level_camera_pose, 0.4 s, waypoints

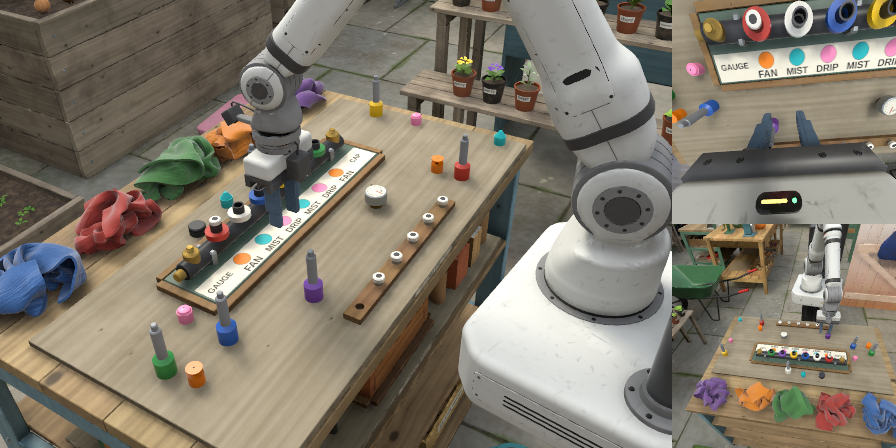R -104 619 850, 0 100 0, 53 0 85, 34. Base. Camera 752, -2 61 80, 100 4 0
R474655463500600500553500585034 B500500500

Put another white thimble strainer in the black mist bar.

R505662452500600500553500585034
